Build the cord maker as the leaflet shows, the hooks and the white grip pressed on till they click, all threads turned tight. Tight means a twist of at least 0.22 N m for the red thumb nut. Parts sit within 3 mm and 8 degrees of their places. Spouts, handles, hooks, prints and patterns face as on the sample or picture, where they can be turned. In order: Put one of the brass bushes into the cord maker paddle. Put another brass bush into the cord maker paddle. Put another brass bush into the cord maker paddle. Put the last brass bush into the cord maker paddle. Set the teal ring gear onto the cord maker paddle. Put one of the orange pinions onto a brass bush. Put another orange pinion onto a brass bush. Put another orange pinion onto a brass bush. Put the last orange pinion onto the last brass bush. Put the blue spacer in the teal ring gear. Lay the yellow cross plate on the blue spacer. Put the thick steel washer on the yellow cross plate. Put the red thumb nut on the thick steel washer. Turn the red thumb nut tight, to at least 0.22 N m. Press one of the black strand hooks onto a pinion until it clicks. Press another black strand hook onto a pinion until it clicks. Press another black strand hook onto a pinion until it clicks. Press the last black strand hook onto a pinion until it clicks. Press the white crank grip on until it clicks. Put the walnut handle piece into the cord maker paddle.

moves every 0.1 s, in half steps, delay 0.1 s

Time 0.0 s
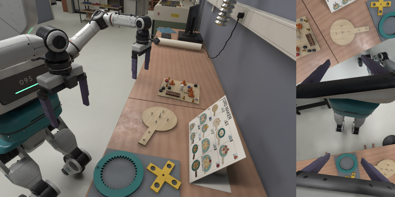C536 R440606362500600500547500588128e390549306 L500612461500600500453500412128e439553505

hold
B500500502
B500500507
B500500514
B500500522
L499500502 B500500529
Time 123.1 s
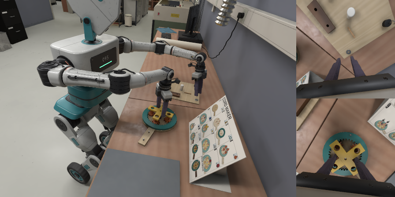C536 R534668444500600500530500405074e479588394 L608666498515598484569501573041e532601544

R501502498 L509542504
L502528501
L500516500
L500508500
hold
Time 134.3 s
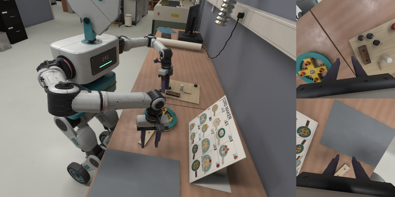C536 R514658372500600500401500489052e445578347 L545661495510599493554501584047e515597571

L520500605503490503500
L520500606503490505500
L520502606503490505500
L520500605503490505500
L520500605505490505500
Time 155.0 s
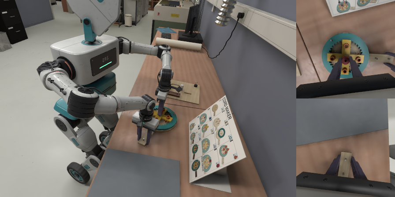C536 R509682398500600500412500547042e455585354 L534670444500600500462500407030e536599520

L502508501501610498500e500500500
L502508501501608498500e500500500
L502508501500602500500e500500500
L502508501502564501500e501496498
L502508501501524498500e500502500
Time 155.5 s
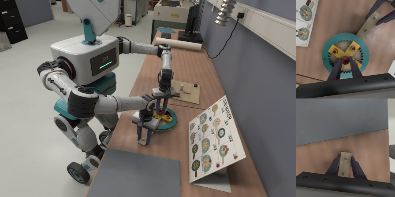C536 R509682398500600500412500547042e455585354 L534670445499600500402499478030e536598520

Le499506502
hold
hold
L502504501500498500512
L502500501
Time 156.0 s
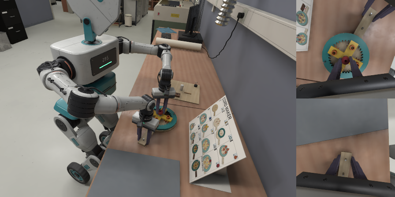C536 R509682398500600500412500547042e455585354 L534670445500600500401500483030e536598520

hold
L500500500500492500500
L498500499500454500500
L500500500500414500500
L500500500500394500500
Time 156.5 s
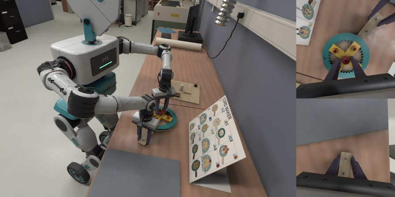C536 R509682398500600500412500547042e455585354 L534670445500600500408500460042e536598520

L500500500500390500500
L500500500500390500500e501494498
L501500498500392500500
L501498498500392500500
L500500500500390500500
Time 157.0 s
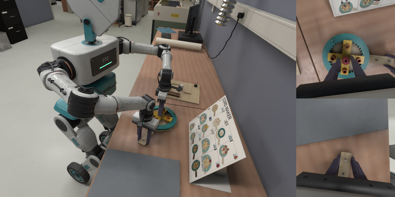C536 R509682398500600500412500547042e455585354 L534670445500600500485500401042e536598520

L500500500500390500500
L500500500500390500500
L500500500500390500500
L500500500500392500500
L500502500498392499500
